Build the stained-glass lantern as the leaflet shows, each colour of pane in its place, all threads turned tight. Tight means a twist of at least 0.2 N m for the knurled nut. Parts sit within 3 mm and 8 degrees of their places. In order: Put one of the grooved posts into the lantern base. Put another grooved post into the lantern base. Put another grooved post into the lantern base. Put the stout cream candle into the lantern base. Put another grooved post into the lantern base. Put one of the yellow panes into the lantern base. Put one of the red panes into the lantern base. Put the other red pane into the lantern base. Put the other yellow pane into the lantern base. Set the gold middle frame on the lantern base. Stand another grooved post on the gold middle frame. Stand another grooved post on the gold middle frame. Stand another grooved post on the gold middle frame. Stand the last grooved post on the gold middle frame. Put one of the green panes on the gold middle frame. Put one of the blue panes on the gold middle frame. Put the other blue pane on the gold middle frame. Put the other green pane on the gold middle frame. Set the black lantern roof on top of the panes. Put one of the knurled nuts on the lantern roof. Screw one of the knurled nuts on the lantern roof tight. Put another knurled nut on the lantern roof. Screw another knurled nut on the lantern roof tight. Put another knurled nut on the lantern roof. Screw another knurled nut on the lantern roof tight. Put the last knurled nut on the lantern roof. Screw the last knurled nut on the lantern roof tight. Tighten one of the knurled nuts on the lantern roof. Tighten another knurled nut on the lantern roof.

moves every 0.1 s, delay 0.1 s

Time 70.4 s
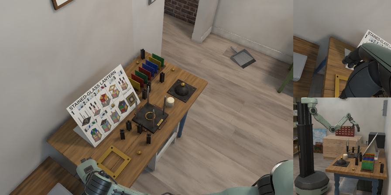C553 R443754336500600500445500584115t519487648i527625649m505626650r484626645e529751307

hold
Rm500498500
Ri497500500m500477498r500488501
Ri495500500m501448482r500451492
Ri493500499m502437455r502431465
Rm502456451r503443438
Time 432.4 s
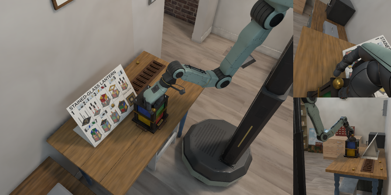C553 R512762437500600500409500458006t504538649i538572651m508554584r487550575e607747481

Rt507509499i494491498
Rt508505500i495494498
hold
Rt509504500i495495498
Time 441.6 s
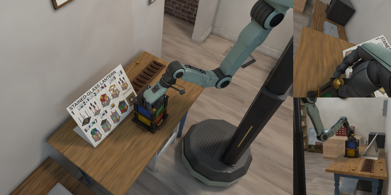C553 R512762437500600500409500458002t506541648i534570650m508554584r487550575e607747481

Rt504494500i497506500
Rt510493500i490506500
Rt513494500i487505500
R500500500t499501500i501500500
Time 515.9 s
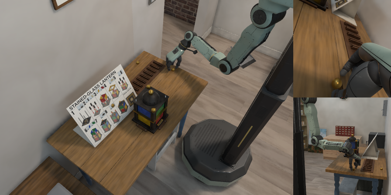C553 R551811564500600500409500459024t519527649i520586650m508553589r487549579e626751512

R500501500
Rt500503500i500498500
Rt500506500i500494500
Rt500509500i501491500
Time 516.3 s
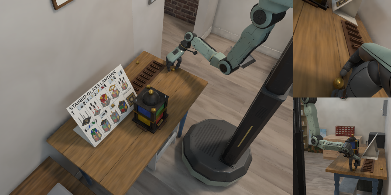C553 R551812563500600500409500459023t520527649i520585650m508553589r487549579e626751512

Rt500511500i501490500
Rt500511500i501489500
Rt500500499i500498499
Rt501504498i501494498m500500499r500500499
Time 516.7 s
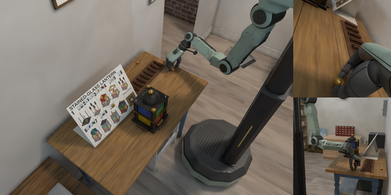C553 R551812563500600500409500458009t519537650i521576651m508553589r487549579e626751512

Rt501509496i501490496m500500496r500500496
Rt501512496i501489496
Rt501513497i502488497m500500496r500500497
Rm500500496r500500497
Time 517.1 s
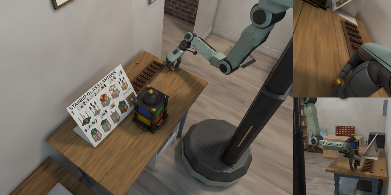C553 R551812563500600500409500459009t520536648i521575650m508553586r487549576e626751512

Rm500500496r500500497
Rm500500496r500501497
R500499500m500500496r500501497
R500495498
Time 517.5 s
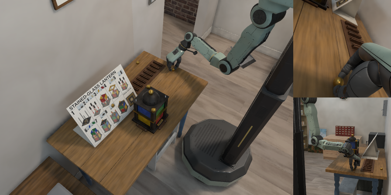C553 R551812563500600500409500459008t519537649i521575650m508553581r487549572e626751512

R499490494m500500497r500501497
R497484485500499500500
R495477476500498500500m500501498r500501498
R493472468500497500500
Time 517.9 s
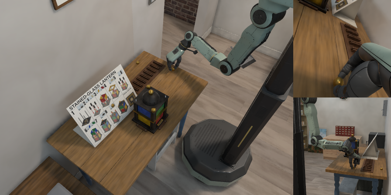C553 R550808560500600500409500458008t519537649i521575650m508553577r487551569e627751509

R492470462500497500500
R491470460499497500500
R491471459499497500500
R491472458499496500500
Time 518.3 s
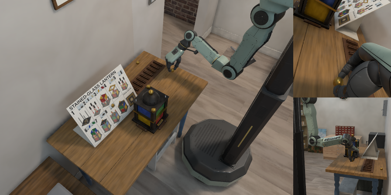C553 R547795544500600501411500454009t519537649i521575650m508554576r487551568e631753502

R491472458499496500500
R491472458499497500500
R491472458499497500500
R490473457499497500500
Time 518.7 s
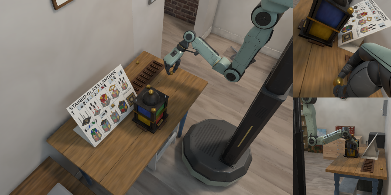C553 R543782525500600501414501450009t519537649i521575650m508554576r487551568e633753498

R490473457499497500500
R490472458499496500500
R490472458498496500500
R490473458498497500500
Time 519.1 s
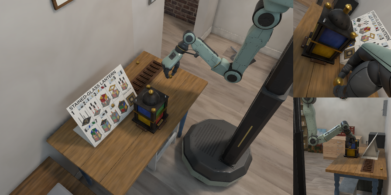C553 R539770506501600501416501445009t519537649i521575650m508554576r487551568e631753497

R491473458499497500500
R490475456499496500500
R490479454499496500500
R489487453499497500500
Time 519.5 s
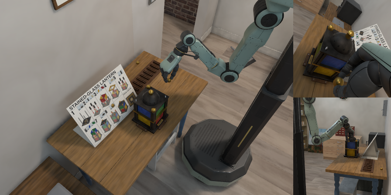C553 R535758487501600501419501441009t519537649i521575650m508554576r487551568e623752497

R490495455499497500500
R492502462499497501500
R493505471499498501500
R496506481
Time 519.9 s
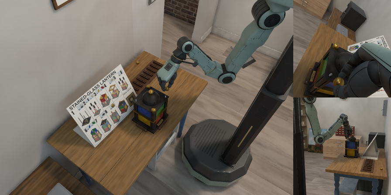C553 R531755467501600501422501437009t519537648i521575650m508554576r487551568e618751493

R497504489499499500500
R499503495
hold
hold
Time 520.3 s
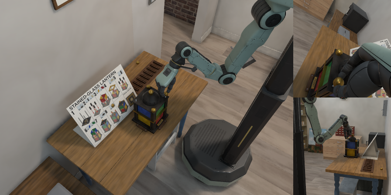C553 R529757461501600500423501436009t519537648i521575650m508554576r487551568e617751491

Rt502512497
R500500501500500501500
R500502501
R500504501
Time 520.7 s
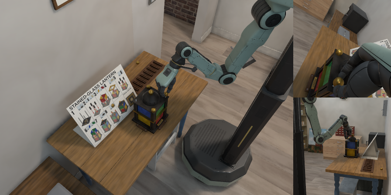C553 R529757461500600500423500436009t520537649i521575650m508554576r487551568e618751492

R500505501
R501505501500500501500
R501505500
R500505500
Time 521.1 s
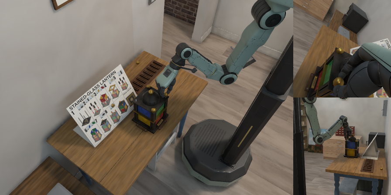C553 R529759462500600500423500436009t520537649i521575650m508554576r487551568e620751492

R500506500
R500505500
R500503500
hold
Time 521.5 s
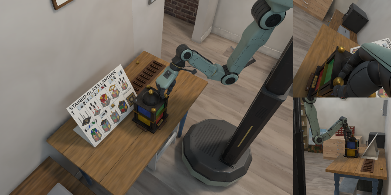C553 R529761462499600500423499436009t520537649i521575650m508554576r487551568e621752492

hold
Rt501507498i501493498m500500501r500500501
Rt500498500i500502500m500500502r500499502
Rt499495500i500505500m500500503r500499503
Rt495497500i505503500m500500503r500499503
Rt489501500i511499500m500500503
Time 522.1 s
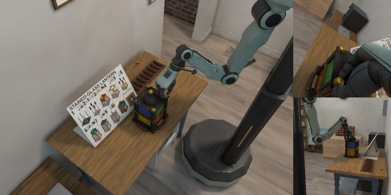C553 R529762462499600500423499436012t520535649i521578650m508554578r487550570e621752492

Rt485506500i514494500r500500502
Rt487508500i512492500m500500502r500500502
Rt495508500i505492500
Rt503509500i498492499m500500502r500500501
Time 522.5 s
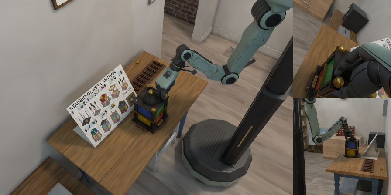C553 R529762462499600500423499436007t504538649i537574651m508554581r487550573e621752492

Rt507510499i494491498r500500501
Rt508506500
Rt508504500i496494498
Rt508504499i495494497m500500501r500500501
